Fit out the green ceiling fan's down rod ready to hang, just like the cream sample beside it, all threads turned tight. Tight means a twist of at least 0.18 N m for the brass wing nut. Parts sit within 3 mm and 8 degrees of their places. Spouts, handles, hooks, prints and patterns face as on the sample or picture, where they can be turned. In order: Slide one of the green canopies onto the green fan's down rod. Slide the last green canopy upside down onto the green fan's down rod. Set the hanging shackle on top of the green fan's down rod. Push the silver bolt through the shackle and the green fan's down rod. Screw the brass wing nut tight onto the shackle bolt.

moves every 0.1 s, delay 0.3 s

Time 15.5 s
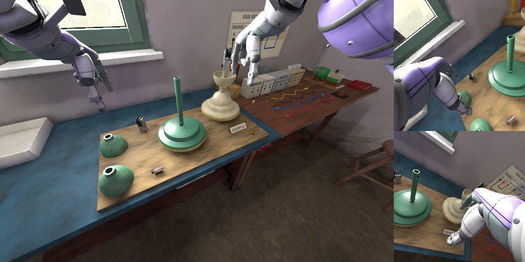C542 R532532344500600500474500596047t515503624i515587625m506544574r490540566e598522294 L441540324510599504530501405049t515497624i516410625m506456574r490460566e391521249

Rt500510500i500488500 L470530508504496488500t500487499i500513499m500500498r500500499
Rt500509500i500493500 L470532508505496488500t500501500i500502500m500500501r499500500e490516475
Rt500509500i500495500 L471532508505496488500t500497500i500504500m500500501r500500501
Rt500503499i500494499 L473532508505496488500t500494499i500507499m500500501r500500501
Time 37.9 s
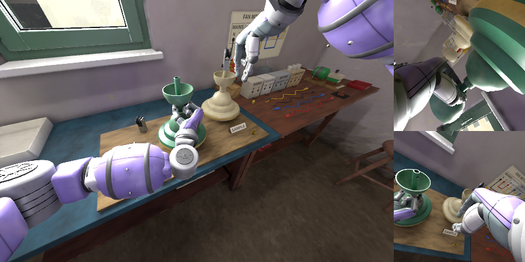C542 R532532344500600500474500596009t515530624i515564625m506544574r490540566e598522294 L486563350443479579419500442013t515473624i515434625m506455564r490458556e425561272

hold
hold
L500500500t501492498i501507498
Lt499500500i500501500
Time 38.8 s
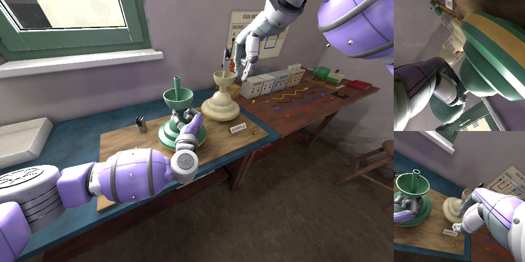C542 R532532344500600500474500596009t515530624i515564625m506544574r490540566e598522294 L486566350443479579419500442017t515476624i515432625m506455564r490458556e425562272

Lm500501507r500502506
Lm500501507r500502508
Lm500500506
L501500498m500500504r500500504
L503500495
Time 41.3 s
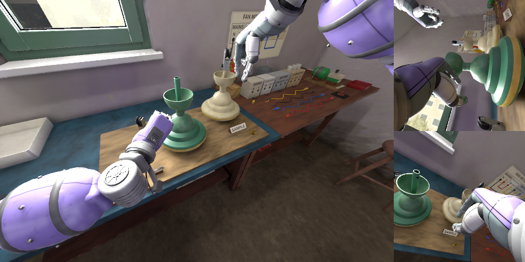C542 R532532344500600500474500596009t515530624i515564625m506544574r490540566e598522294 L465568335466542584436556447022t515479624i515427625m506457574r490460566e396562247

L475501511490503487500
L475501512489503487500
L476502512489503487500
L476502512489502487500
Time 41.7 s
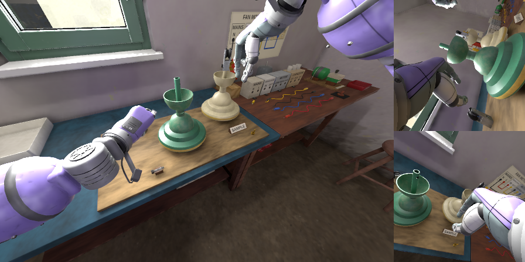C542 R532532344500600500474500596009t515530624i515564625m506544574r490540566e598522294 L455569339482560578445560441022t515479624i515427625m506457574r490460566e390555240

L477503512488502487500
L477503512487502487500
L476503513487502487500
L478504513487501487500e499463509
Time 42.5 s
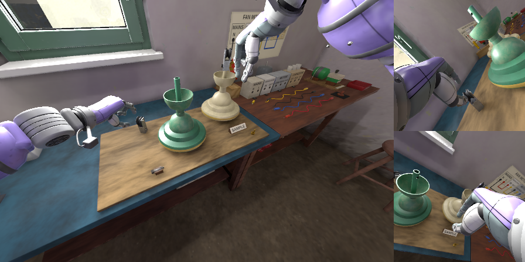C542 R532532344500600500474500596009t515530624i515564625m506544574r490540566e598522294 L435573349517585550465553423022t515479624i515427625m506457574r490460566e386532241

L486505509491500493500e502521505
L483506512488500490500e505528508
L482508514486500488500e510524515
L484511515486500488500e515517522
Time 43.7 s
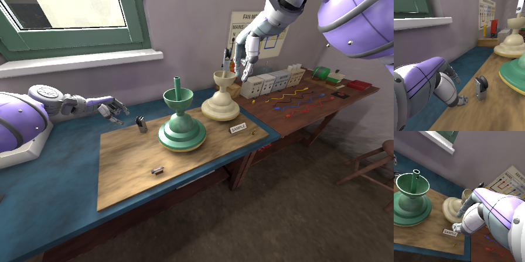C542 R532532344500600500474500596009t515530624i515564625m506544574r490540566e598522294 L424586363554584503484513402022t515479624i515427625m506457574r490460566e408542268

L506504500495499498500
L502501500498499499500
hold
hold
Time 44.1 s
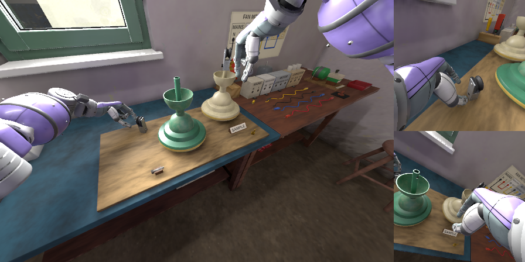C542 R532532344500600500474500596009t515530624i515564625m506544574r490540566e598522294 L429589364561579493487501401022t515479624i515427625m506457574r490460566e419543275

hold
L504502500500500501500t500499500i500501500
L509505499t500492499i500508499m500500499r500500499
L513508498t500498500i500502500m500499500r501500500
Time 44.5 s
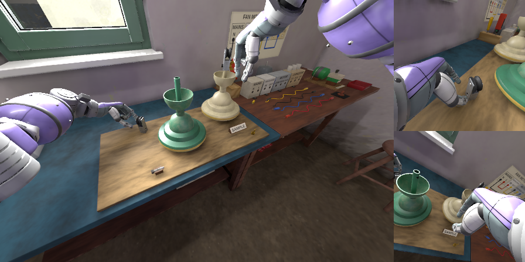C542 R532532344500600500474500596009t515530624i515564625m506544574r490540566e598522294 L429589364562578492488500401022t515479624i515427625m506457574r490460566e419543275

L516508498t501491498i501508498m500500499r500500499
L515508498t500502500i500498500m500500501r500500501
L511506498
L507503499t499505501i499496501
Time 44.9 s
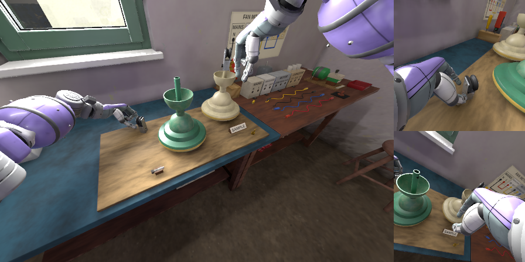C542 R532532344500600500474500596009t515530624i515564625m506544574r490540566e598522294 L435593363561579492488500401013t515473623i516433624m506457573r490460565e414545271

L503502500
Lt500501501
hold
Lt500497500i500502500
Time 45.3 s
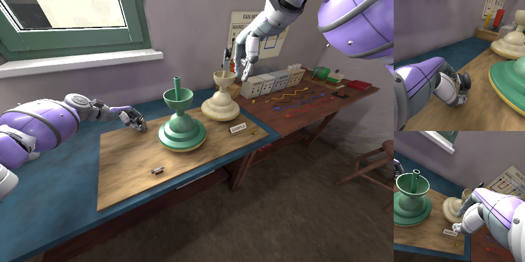C542 R532532344500600500474500596009t515530624i515564625m506544574r490540566e598522294 L438594363561579492488500401019t515477624i515430625m506457574r490460566e412546270

Lt500494500i500504500
Lt500494500i500504500
Lt500495500i500504500
Lt500500499i500504500
Lt500500499i500504500
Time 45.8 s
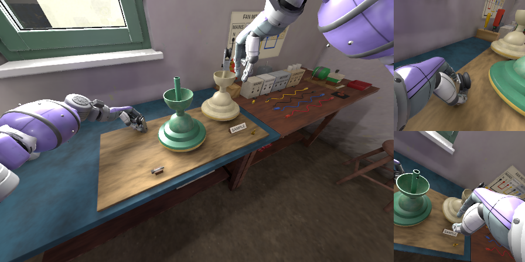C542 R532532344500600500474500596009t515530624i515564625m506544574r490540566e598522294 L438594363561579492488500401012t515472625i515433625m506457574r490460566e412546270

Lt500496499i500502499
Lt501487497i501509497m500500498r500500498
Lt502479495i502515495m500500497r500500497
Lt502479494i503518494
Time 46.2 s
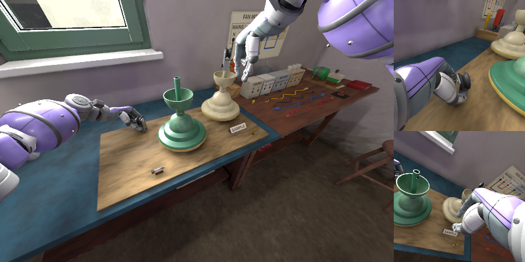C542 R532532344500600500474500596009t515530624i515564625m506544574r490540566e598522294 L438594363561579492488500401012t515473624i515435625m506457574r490460566e412546270

L500499500m500500497r500500497
L500496500i503518494m500500497r500500497
L501490500m500500497e495491498
L503479500m500500497r500500497e492484495
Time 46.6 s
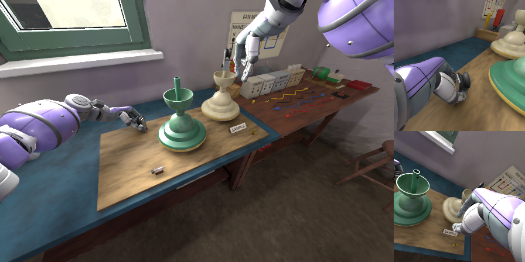C542 R532532344500600500474500596009t515530624i515564625m506544574r490540566e598522294 L438594363561579492488500401009t515470624i516436625m507457571r490460563e412546270

L505469499501499500500
L508462498m500500497r500499497
L512457497500499500500
L516456496499498500500m500500497r500499498
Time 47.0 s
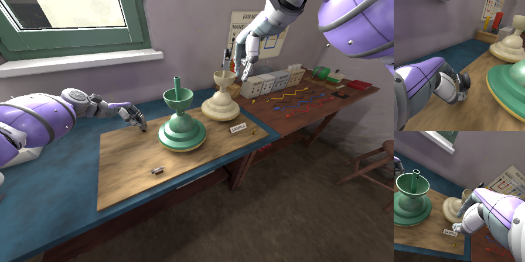C542 R532532344500600500474500596009t515530624i515564625m506544574r490540566e598522294 L439586363561579493489500401009t515470624i515436625m507457568r490460560e409540269

L518456495e493471494
L519458495500499500500m500499498r500499498e496470494
L520457495500499500500
L521459494500499500500
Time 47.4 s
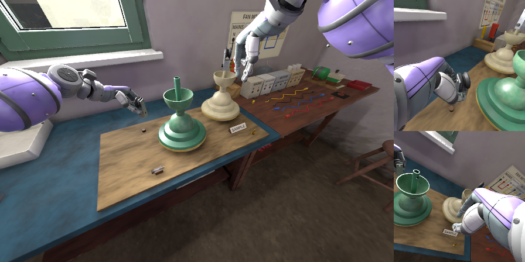C542 R532532344500600500474500596009t515530624i515564625m506544574r490540566e598522294 L446565361561579495491500400009t515470624i515436625m507456564r490458557e404529266

L523460494500499500500
L524461494500498500500
L526461494
L528463493500499500500e509472498
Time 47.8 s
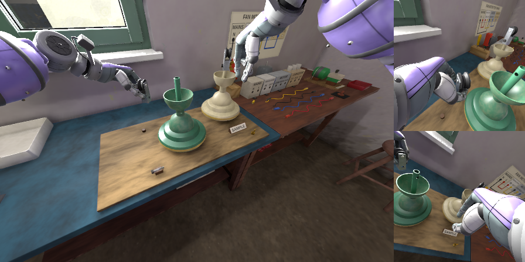C542 R532532344500600500474500596009t515530624i515564625m506544574r490540566e598522294 L455549359561579496493500400009t515470624i515436625m507456563r490458556e404518264

L530465492500499499500
L533467492500498499500
L534472492500498500500
L533481492
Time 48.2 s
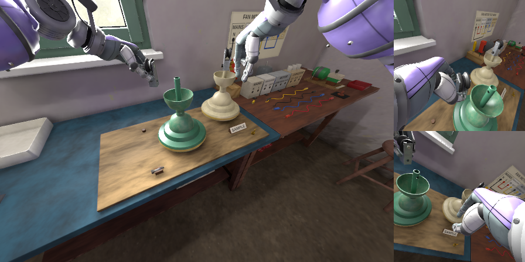C542 R532532344500600500474500596009t515530624i515564625m506544574r490540566e598522294 L467533356561579497495500400009t515470624i515436625m507456563r490458556e408507264

L529491492500499500500
L521498494
L511502497
L505502499
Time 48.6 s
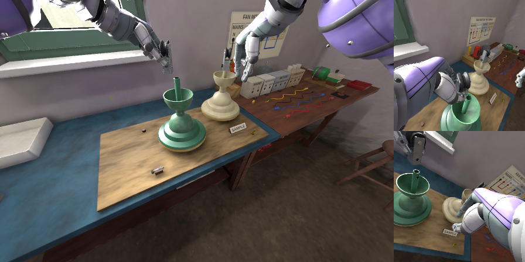C542 R532532344500600500474500596009t515530624i515564625m506544574r490540566e598522294 L481525352561579499498500400009t515470624i515436625m507456563r490458556e413499264

hold
hold
hold
L499502500500499500500
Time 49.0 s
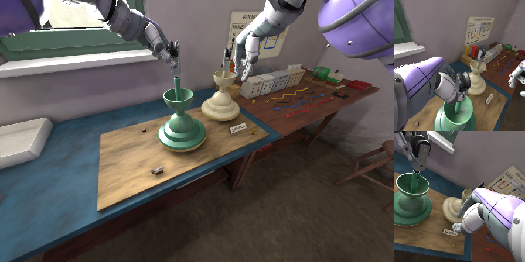C542 R532532344500600500474500596009t515530624i515564625m506544574r490540566e598522294 L484525351561579499498500400009t515470624i515436625m507456563r490458556e414498264

L499504499500498499500
L499506498499498499500
L499507499499498499500e499497497
L500508499
L500508500
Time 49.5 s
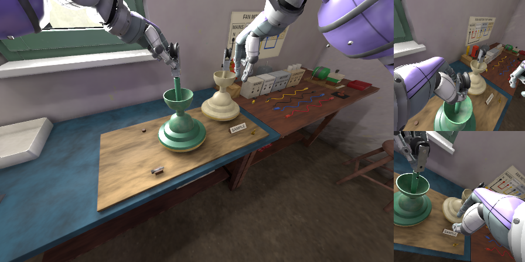C542 R532532344500600500474500596009t515530624i515564625m506544574r490540566e598522294 L484527351562579500500500400009t515470624i515436625m507456563r490458556e413498264

L500512500
L500514500
L500514500
L499513500
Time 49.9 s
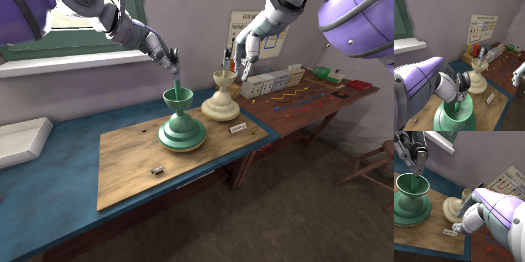C542 R532532344500600500474500596009t515530624i515564625m506544574r490540566e598522294 L484531351562578500501499400009t515470624i515436625m507456563r490458556e412499264

L499510500
L500505500
L500502500
hold
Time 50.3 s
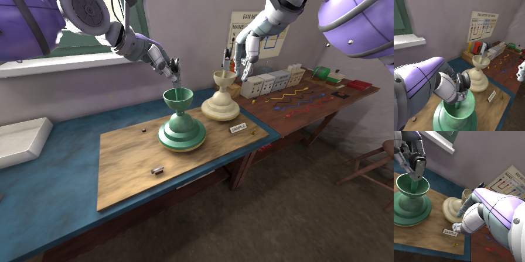C542 R532532344500600500474500596009t515530624i515564625m506544574r490540566e598522294 L484536351562578500501499400009t515470624i515436625m507456563r490458556e411501264

hold
Lt502486496i502514496r500499500
Lt501495499i501505499r500499500
Lt500501500i500499500r500501500
Lt500501500i500499500r500501500
Lt500502500i500498500
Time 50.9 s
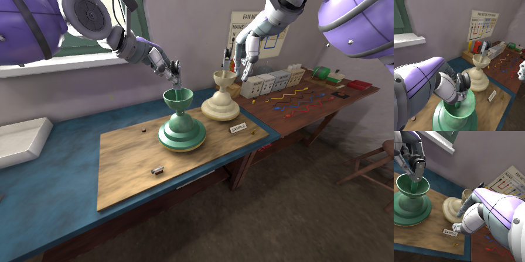C542 R532532344500600500474500596009t515530624i515564625m506544574r490540566e598522294 L484537351562578500501499400010t515470624i515435625m507456563r490457556e411501264

Lt500502500i500498500
Lt500507500i500494500m500500502r500500502
Lm500501506r500501505
Lm500500506r500501506
Li500499500m500500506r500501506
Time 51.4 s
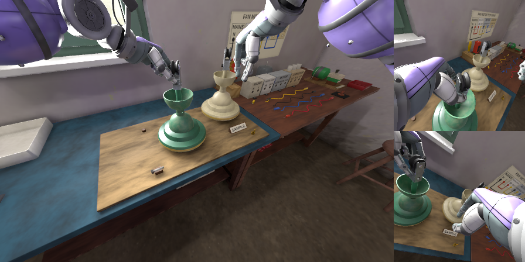C542 R532532344500600500474500596009t515530624i515564625m506544574r490540566e598522294 L484537351562578500501499400016t515474624i515431625m507456564r490458556e411501264

Lm500500505r500501505
L497498500r500501504
L492496499m499500503
L485495498500499501500
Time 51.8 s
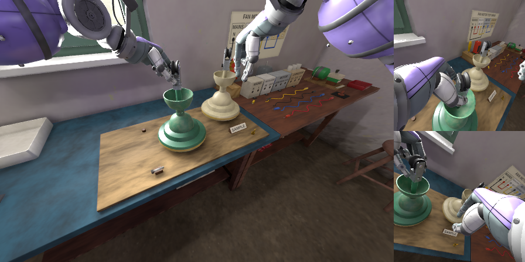C542 R532532344500600500474500596009t515530624i515564625m506544574r490540566e598522294 L483537351562578500501499400022t515479624i515427625m507456572r490460564e411501264

L479496496499498502500t501497500i500502500
L475501490497497504500t501495500i500504500e490493488
L475510484495495505500t500495500
L480519479494494506500t500495500i500504500e486498485
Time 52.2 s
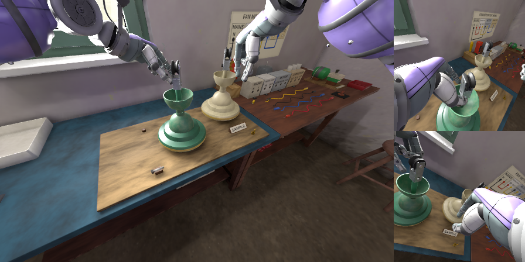C542 R532532344500600500474500596009t515530624i515564625m506544574r490540566e598522294 L476535349561580500503498400020t515478624i515428625m506456574r490460566e408501262

L484525476494494507500i500504500e485506488
L488528476494494507500t500496499i500504499e486509490
L490530475494494507500t500499500i500501500e487512492
L492530476494494507500t500497499i500503499
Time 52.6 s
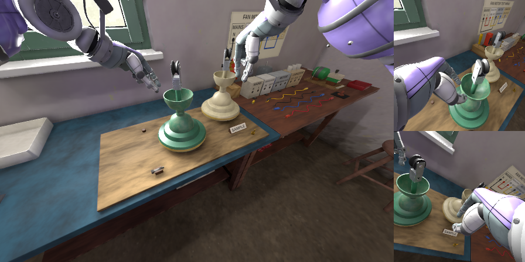C542 R532532344500600500474500596009t515530624i515564625m506544574r490540566e598522294 L468543342554584499511492401013t515472624i516432625m506456574r490460566e402500255

L492530476494494507500t501490498i501510498m500500498r500499498
L493531476493494508500t500501500i499500500m501500500r500500501e494506496
L494531477494495507500t500495499i500505499m500500499r500500499e495510499
L495532477494494507500t499506501i499495501m500500501r500500501
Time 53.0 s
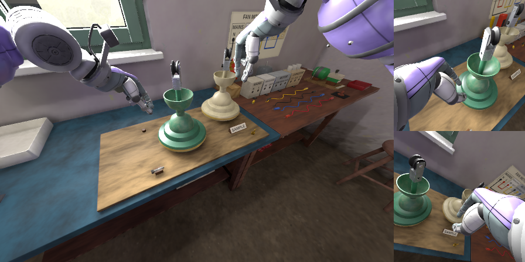C542 R532532344500600500474500596009t515530624i515564625m506544574r490540566e598522294 L464556331545589496522485404007t515468624i516437624m506456574r490460565e398503251

L496531477494494507500
L497533477493494508500i499496501m500500501r500500501
L497533479494494507500
L498532480494495507500
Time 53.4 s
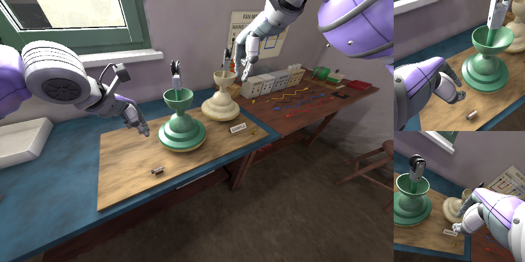C542 R532532344500600500474500596009t515530624i515564625m506544574r490540566e598522294 L461572319535593491534478408009t515470624i515436625m506456574r490460566e396506251

L499529483495495506500e507503510
L500523488496496504500
L501514493497498503500
L501506497
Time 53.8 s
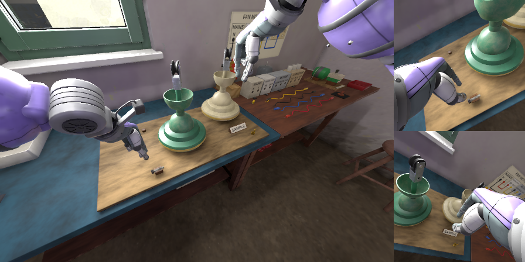C542 R532532344500600500474500596009t515530624i515564625m506544574r490540566e598522294 L460585311527595486543475413011t515471624i515435625m506456574r490460566e398509255

hold
hold
hold
L501505499t500499500
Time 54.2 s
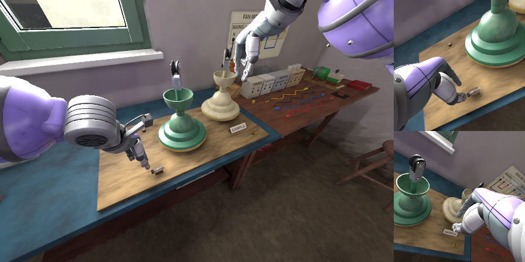C542 R532532344500600500474500596009t515530624i515564625m506544574r490540566e598522294 L460588309525595484544474414011t515471624i515435625m506456574r490460566e399509256

L502510499500499500500t501494499i501505499m500500499r500500499
L504515498t500499500i500501500m500501500r500499500
L505518497t500497499i500503499m500501500r500500499
L505516497t501492498i501508498m500500498r500500498
L503511498t500500501i500501500m500499500r500501500
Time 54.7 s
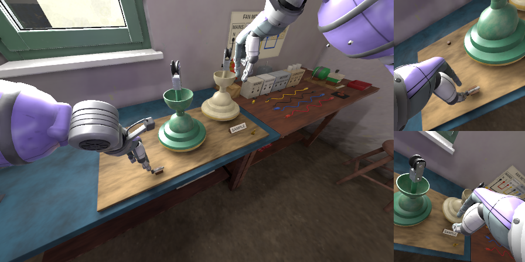C542 R532532344500600500474500596009t515530624i515564625m506544574r490540566e598522294 L461591309526595484545474415006t515468624i516437625m506456574r490460566e400511258

L502507499t501495499i501505499m500499499r500500499
L501504500t499506502i499495502m500500502r500500502
hold
L500501500t500506501i499495501
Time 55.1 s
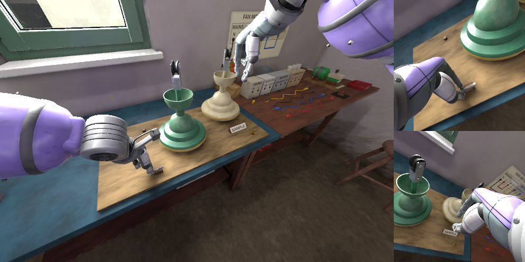C542 R532532344500600500474500596009t515530624i515564625m506544574r490540566e598522294 L463597308526595484545474415002t515466624i516441624m506456573r490460565e401515260

Lt500498500i500501500
Lt500494500i500505500
Lt500494500i500504500
Lt500495500i500505500
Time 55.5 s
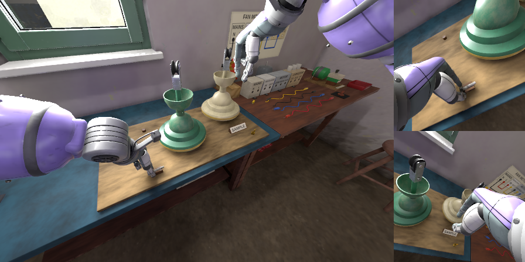C542 R532532344500600500474500596009t515530624i515564625m506544574r490540566e598522294 L463597308526595485545474415008t515470624i515437625m506457575r490460566e401515260

Lt500499500i500502500
Lt501492498i501508498m500500499r500500499
Lt502485495i503514495m500500497r500500497
Lt502480492i503518492
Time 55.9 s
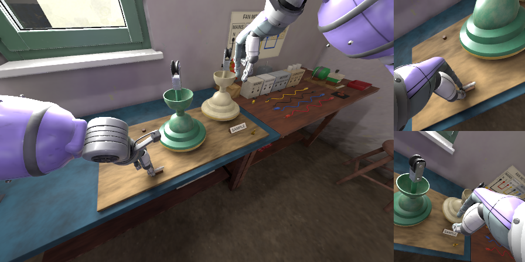C542 R532532344500600500474500596009t515530624i515564625m506544574r490540566e598522294 L463597308526595485545474415002t515466625i516441626m506457575r490460566e401515260

L500499500m500500497r500500497
L500495500t502481493i503519493m500500497r500500497e501494499
L500489501501501500500m500500497e500490497
L501478503502503500500m500500497r500500497e499486494
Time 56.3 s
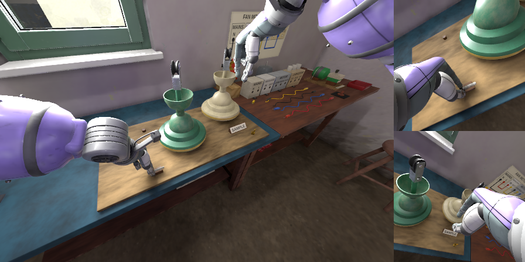C542 R532532344500600500474500596009t515530624i515564625m506544574r490540566e598522294 L463597308526595485545474415000t515464624i516442625m506456572r490460563e401515260

L500468506502505501500
L500463510503507501500m500500497r500499497
L500459514504508501500
L501460517504508501500
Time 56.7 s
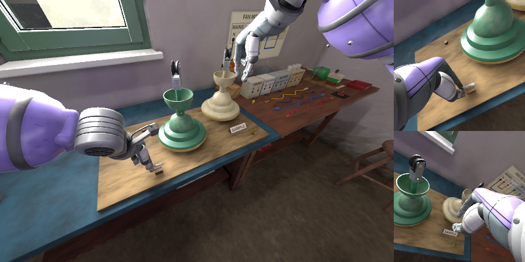C542 R532532344500600500474500596009t515530624i515564625m506544574r490540566e598522294 L463588309525596486542476412000t515464624i516442626m507456568r490460560e400509258

L500460520504508501500m500500497r500499498e498494495
L500462521504508501500
L500463523504508501500
L501464525505508501500m500499498r500499499
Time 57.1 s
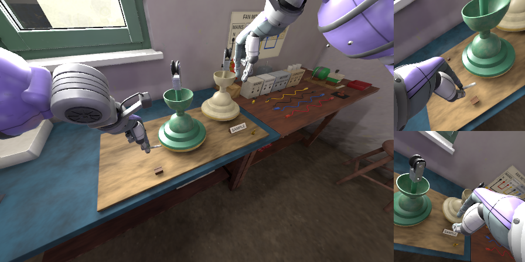C542 R532532344500600500474500596009t515530624i515564625m506544574r490540566e598522294 L462569318521597489530483406000t515464624i516442626m507456565r490458557e400504255

L501466526505508501500
L502468529504509501500
L502470531504508501500e513494510
L503474532505508501500e515494511
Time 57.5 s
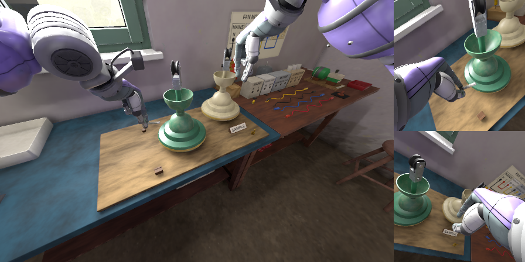C542 R532532344500600500474500596009t515530624i515564625m506544574r490540566e598522294 L463555327519598493520489403000t515464624i516442626m507455563r490457556e402501256

L505476534505508500500e518495514
L509481533504508501500e519501517
L513488529504507501500e520503518
L512494521504505500500
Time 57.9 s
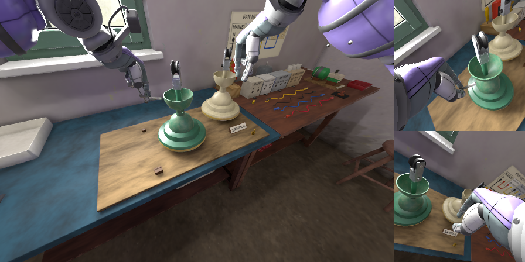C542 R532532344500600500474500596009t515530624i515564625m506544574r490540566e598522294 L464543342517599496507495400000t515464624i516442626m507455563r490457556e409499261

L510497512503503500500
L506499505
hold
L500501500
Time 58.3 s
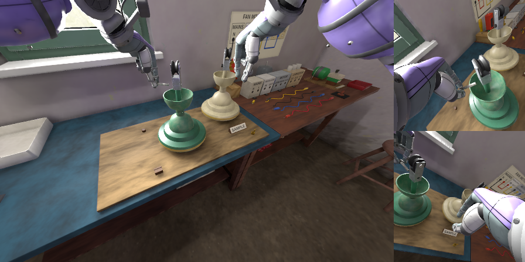C542 R532532344500600500474500596009t515530624i515564625m506544574r490540566e598522294 L469539351516599499499500400000t515464624i516442626m507455563r490457556e416500267

hold
hold
hold
L500500500500498499500
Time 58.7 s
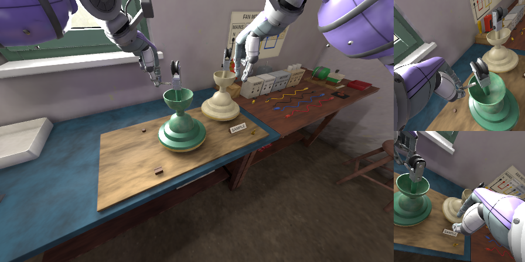C542 R532532344500600500474500596009t515530624i515564625m506544574r490540566e598522294 L469540352516599500499500400000t515464624i516442626m507455563r490457556e416500267

L501500499500497497500
L501500499500496497500
L501500499500496497500
hold
hold
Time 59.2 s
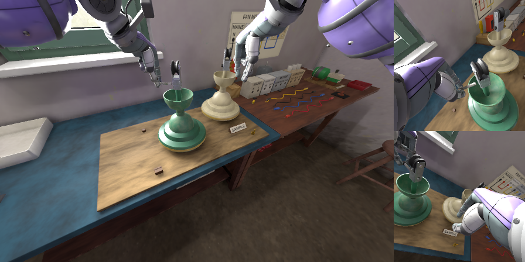C542 R532532344500600500474500596009t515530624i515564625m506544574r490540566e598522294 L470540351518598500502500400000t515464624i516442626m507455563r490457556e416500267

hold
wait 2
L502500499
L503500499
L504500500
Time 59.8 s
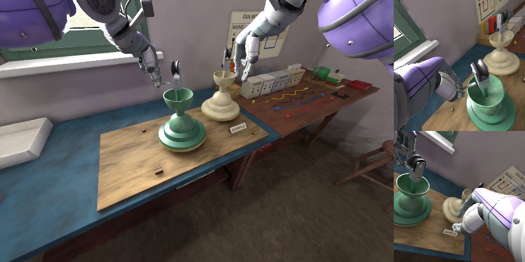C542 R532532344500600500474500596009t515530624i515564625m506544574r490540566e598522294 L470540351520598501505500400000t515464624i516442626m507455563r490457556e415500267

L504500500
L504500500
L505500500
L506500500
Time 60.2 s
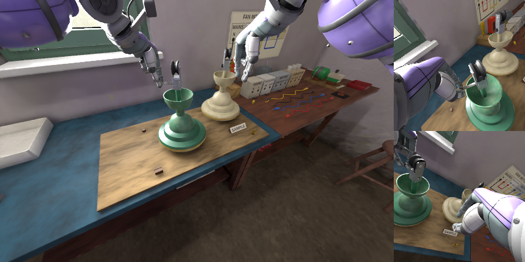C542 R532532344500600500474500596009t515530624i515564625m506544574r490540566e598522294 L472540351520598501505500400000t515464624i516442626m507455563r490457556e416500267

L506500500
L506500500t504482494i504519492
L505499500
L505500500
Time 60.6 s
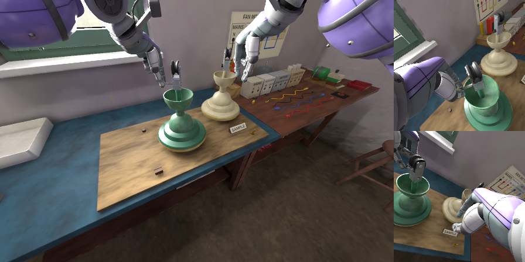C542 R532532344500600500474500596009t515530624i515564625m506544574r490540566e598522294 L474540351520598501505500400000t515464624i516442626m507455563r490457556e417500268

L506500499
L506500499
L506499499t501482493i499520491
L506500500
